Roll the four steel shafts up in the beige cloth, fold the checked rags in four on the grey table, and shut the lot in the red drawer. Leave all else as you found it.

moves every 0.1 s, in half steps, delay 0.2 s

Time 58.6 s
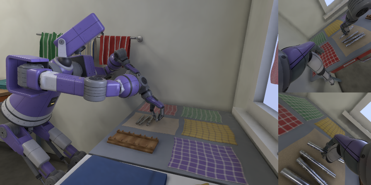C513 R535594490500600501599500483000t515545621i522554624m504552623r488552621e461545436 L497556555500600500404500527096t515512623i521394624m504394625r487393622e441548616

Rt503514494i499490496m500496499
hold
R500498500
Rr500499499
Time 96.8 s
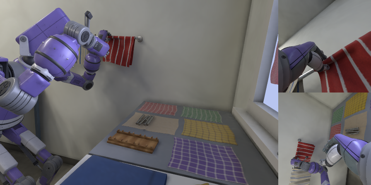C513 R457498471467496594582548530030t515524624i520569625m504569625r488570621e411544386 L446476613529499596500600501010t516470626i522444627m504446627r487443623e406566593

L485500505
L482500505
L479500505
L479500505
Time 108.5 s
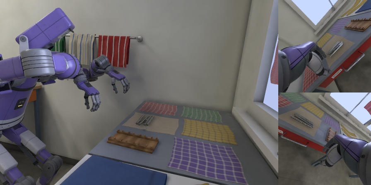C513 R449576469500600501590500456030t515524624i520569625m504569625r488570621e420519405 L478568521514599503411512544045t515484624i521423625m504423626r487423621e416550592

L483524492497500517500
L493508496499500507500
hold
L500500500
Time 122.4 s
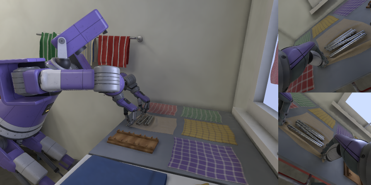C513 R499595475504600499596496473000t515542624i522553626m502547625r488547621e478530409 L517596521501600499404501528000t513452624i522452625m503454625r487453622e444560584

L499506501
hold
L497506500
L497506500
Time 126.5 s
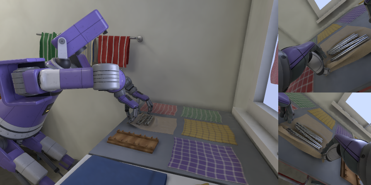C513 R500591474501600500596499473000t515542624i522553626m502547625r488547621e478527407 L519594519520598494406521527040t515480624i521425626m504426625r488425622e439557587

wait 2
Lt500501500
hold
L499506501
L496504501
L494504503
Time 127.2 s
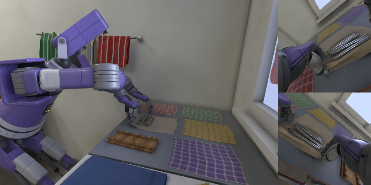C513 R500591474501600500596499473000t515542624i522553626m502547625r488547621e478527407 L519594519520598494406521527039t515480624i521425626m504426625r488425622e439557587

L490504504t499503501
L487504507
L486504506
L486504506t499505501
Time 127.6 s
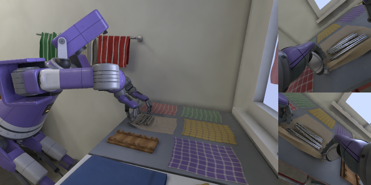C513 R500591474501600500596499473000t515542624i522553626m502547625r488547621e478527407 L518594520520598494406521527038t515478624i521425626m504426625r488425622e437555588

L485504507
L485504507t500505500
L486506506t500505500
L487506507t500505500
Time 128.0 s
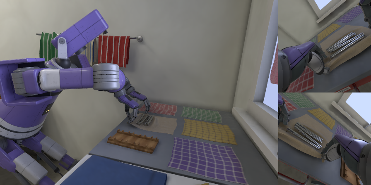C513 R500591474501600500596499473000t515542624i522553626m502547625r488547621e478527407 L515594521520598494406521527039t515479625i521425626m504426625r488425622e435551590

L489504506
L492504506t500506501
L493504504
hold
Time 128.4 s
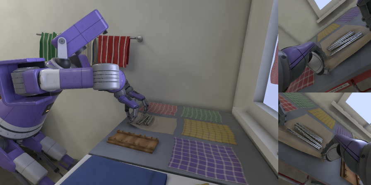C513 R500591474501600500596499473000t515542624i522553626m502547625r488547621e478527407 L513594522520598494406521527040t516480624i521425626m504426625r488425622e433548591

Lt498506500
hold
hold
hold
L500506500500502500500
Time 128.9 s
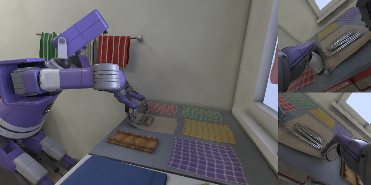C513 R500591474501600500596499473000t515542624i522553626m502547625r488547621e478527407 L512594522520598494406521527041t516481624i521425626m504426625r488425622e433547591

L500506500501504501500t498504500
L500506500501508504500
R501500499 L500506500503512506500
L500506497504514507500
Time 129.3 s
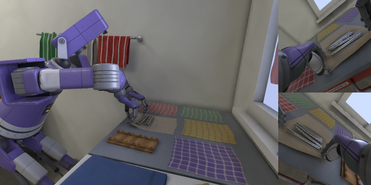C513 R500591474501600500596499473000t515542624i522553626m502547625r488547621e478527407 L512594522519598494406520529041t515482624i521425626m504426625r488425622e433547591

L500506497503514508500
L500508497503514508500t497503501
L501508499504514510500
L501508499506512511500
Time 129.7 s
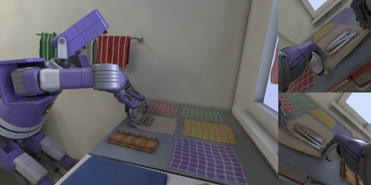C513 R500591474501600500596499473000t515542624i522553626m502547625r488547621e478527407 L512594522514599494409515538041t515482624i521425626m504426625r488425622e434548591

L503510497506510514500
L501512499506506514500
L501512499507502513500
L500510500506500508500
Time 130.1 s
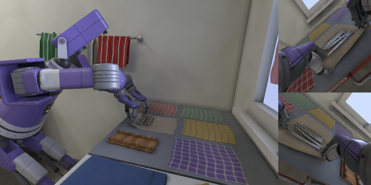C513 R500591474501600500596499473000t516542624i522553626m502547625r488547621e478527407 L512595521505600497411506545041t515481625i521425626m504426625r488425622e438553589

L500510500503500506500
hold
hold
L499508501501502501500t499498500i500504500m500503500r500503500
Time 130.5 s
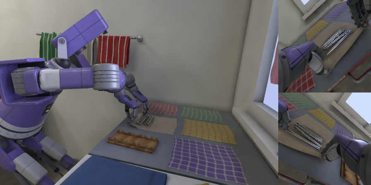C513 R500591474501600500596499473000t515542624i522553626m502547625r488547621e478527407 L512595521500600500411500545040t515481625i521426626m504426625r488425622e440555587

Lt500495500i500506500m500505500r500505500
Lt500494500m500505500
Lt500494500i500506500m500505500r500505500
Lt500495500i500506500m500505500r500505500
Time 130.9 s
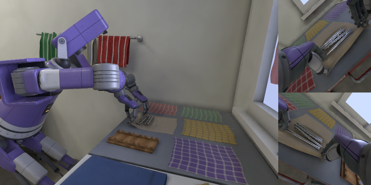C513 R500591474501600500596499473000t515542624i522553626m502547625r488547621e478527407 L512595521500600500411500546033t515478625i521430626m504430625r488429621e441555587

Lt500494500i500506500m500505500r500505500
Lt500494499i500507499m500505500r500505500
L497510503t500494499i500508499m500505500r500505500
Lt500495500m500505500r500505500
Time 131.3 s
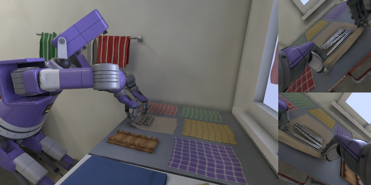C513 R500591474501600500596499473000t515542624i522553626m502547625r488547621e478527407 L512595521500600500411500546021t515471625i521434626m504436625r488435622e441555587

Li500506500m500505500r500505500
Lt500497500i499500500m500505500r500505500
Lt500495500m500505500r500505500
Lt500495500m500505500r500505500
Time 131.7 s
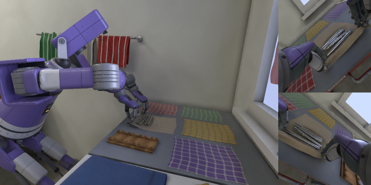C513 R500591474501600500596499473000t515542624i522553626m502547625r488547621e477527407 L512595521500600500411500546011t515466625i521438626m504442625r488441622e440555587

Lt500495500m500505500r500505500
Lt500495500m500506500r500505500
Lt500495500m500506500r500505500
Lt500494500m500501500r500505500
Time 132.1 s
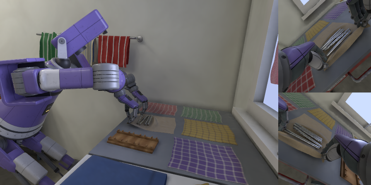C513 R500591474501600500596499473000t515542624i522553626m502547625r488547621e478527407 L512595521500600500411500546004t515462625i521437626m504448626r488448622e440555587

Lt500493499
Lt499493499
Lt500488495i500507498m501506498r500498500
Lt502479490i500513496m501509496
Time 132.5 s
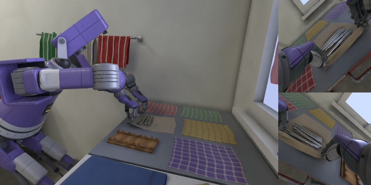C513 R500591474501600500596499473000t515542624i522553626m502547625r488547621e478527407 L512595521500600500411500546000t515457625i521437626m504448626r488452622e440555587

Lt503472485i500517494m501511495
Lt502474486
hold
hold
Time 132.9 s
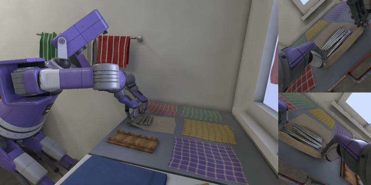C513 R500591474501600500596499473000t515542624i522553626m502547625r488547621e478527407 L512595521500600500411500546000t517455624i522440625m504449625r488450622e440555587

L499506501500498503500
L499504501
L499500501499496501500
L499496501500494500500
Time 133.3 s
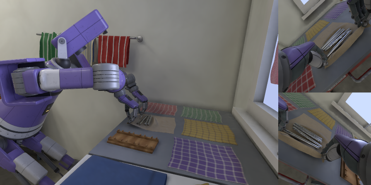C513 R500591474501600500596499473000t515542624i522553626m502547625r488547621e478527407 L512595521500600500411499545000t517454624i522440625m504450626r488450622e441555587

L499490501500492500500
L500484500500492500500
L501484501500494500500
L501486501500494500500
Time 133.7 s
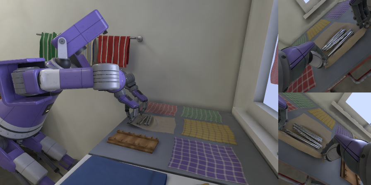C513 R500591474501600500596499473000t515542624i522553626m502547625r488547621e478527407 L512594521500600500409500541000t517454623i522440625m504450626r488450622e441555587

L499492501
L500494500
L500496500500498500500
hold
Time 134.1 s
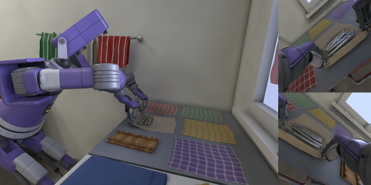C513 R500591474501600500596499473000t515542624i522553626m502547625r488547621e478527407 L512592521500600500408500538000t517454623i522440625m504450626r488450622e441555587

L499500501
hold
hold
hold
R500498500500500503500 L501498501
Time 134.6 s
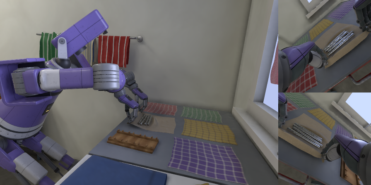C513 R500591474501600500596499473000t515542624i522553626m502547625r488547621e478527407 L512591521500600500407500538000t517454623i522440625m504450626r488450622e441555587

R503496500 L503496500
R506492500501500504500 L506492500501500504500
R507490498503500506500 L508488500503498506500
R510488496503500506500 L511486497503498506500
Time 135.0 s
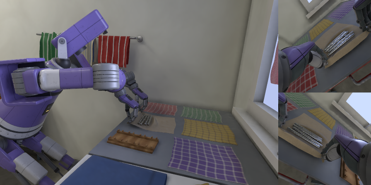C513 R500590474499600500596501473000t515542624i522553626m502547625r488547621e477527407 L513591521499600500407499538000t517454623i522440625m504450626r488450622e442556586

R513488496502500507500 L513486496503498508500
R514488497502500510500 L514488497503498508500
R517488497503500508500 L516488498503498508500
R517490494503500508500 L517490497503498508500
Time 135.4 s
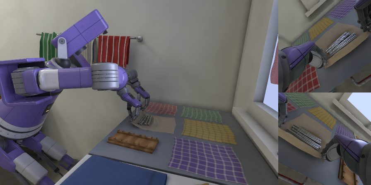C513 R503588474493600502596507473000t515542624i522553626m502547625r488547621e477526405 L515588521493600502407493536000t517454623i522440625m504450626r488450622e448558583

R518492493503500508500 L518490495504498510500
R520496494503500511500 L520494494504498510500
R520496494503500511500 L520494494504496510500
R520498494503500508500 L520496494503496508500
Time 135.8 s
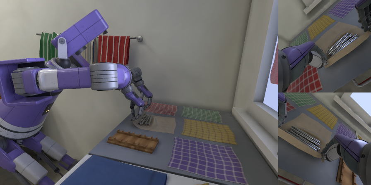C513 R506586472487599504595514473000t515542624i522553626m502547625r488547621e477526403 L519586520486599505407486535000t517454623i522440625m504450626r488450622e455560578

R520498494503500508500 L520498494503498508500
R520500494503500508500 L520500494503498508500
R520500494503500508500 L521500495504498507500
R520502494503500508500 L521502495504498507500
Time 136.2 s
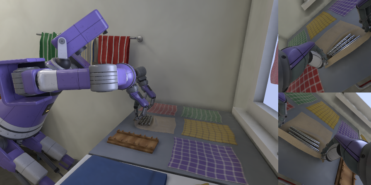C513 R510586471480598506594521473000t516542624i522553626m502547625r488547621e476527402 L522586518480598506408479532000t517454623i522440625m504450626r488450622e461561573

R520502494503500508500 L520502494503498508500
R520504494503500508500 L520504494503498508500
R520504494503500508500 L520504494503498508500
R518506495503500508500 L518504495503498508500
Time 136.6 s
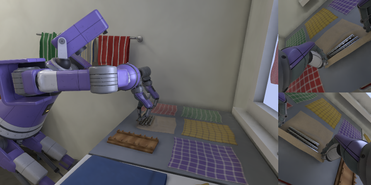C513 R514586470474596508593527474000t515542624i522553626m502547625r488547621e477529402 L526586517474596508409473530000t517454623i522440625m504451626r488450622e466561568

R518506495502500507500 L518504495503498508500
R518506495502500507500 L518506495504498507500
R518506495502500507500 L520506494503498506500
R520506494502502507500 L520506494503498506500
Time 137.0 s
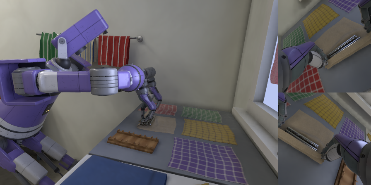C513 R517587469468594509591533474000t516543624i522553626m502547625r488547621e477530403 L530587516468594510410466529000t517454623i522440625m504451625r488450622e471561563

R520508494502502507500 L517508494503498506500
R518508495502500507500 L518508495503498506500
R517508497503500506500 L518508495500498506500
R515506495501500504500 L517506497500498506500
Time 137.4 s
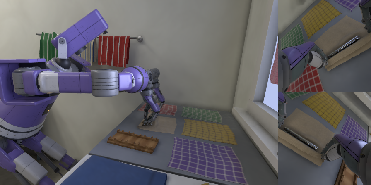C513 R521589468463592511589538474000t515543624i522553626m502547625r488547621e477532404 L533589515464592511411462527000t517454623i522440625m504451625r488450622e474561559

R514506494501500504500 L513508496501498504500
R511506497 L511504497503500503500
R507504498500500503500 L507504498501500501500
R503502500
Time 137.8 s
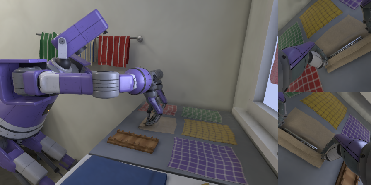C513 R524590467460591512587541475000t515543624i522553626m502547625r488547621e478533405 L536590514460591512413459525000t517454623i522440625m504451625r488450622e477560555

hold
hold
hold
hold
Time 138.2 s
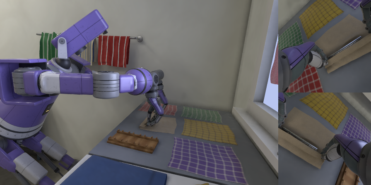C513 R524590467460591511587542475000t515543624i522553626m502547625r488547621e478533406 L537590514460591512413458525000t517454623i522440625m505451625r488450622e477560555

hold
hold
L501500499
hold
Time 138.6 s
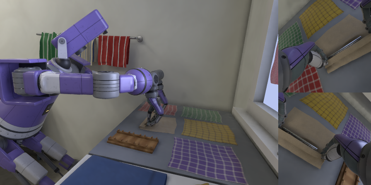C513 R524590467460591511587542475000t515543624i522553626m502547625r488547621e478533406 L537590514460591512413458525000t517454623i522440625m505451625r488450622e477560555

hold
hold
hold
hold
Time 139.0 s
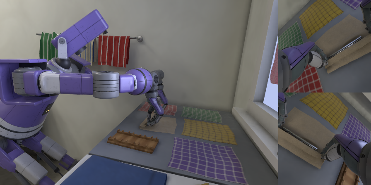C513 R524590467460591511587542475000t515543624i522553626m502547625r488547621e478533406 L537590514460591512413458525000t517454623i522440625m505451625r488450622e477560555

hold
hold
hold
hold
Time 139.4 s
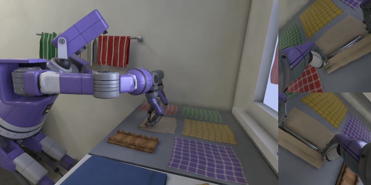C513 R524590467460591511587542475000t515543624i522553626m502547625r488547621e478533406 L537590514460591512413458525000t517454623i522440625m505451625r488450622e477560555

hold
hold
hold
hold
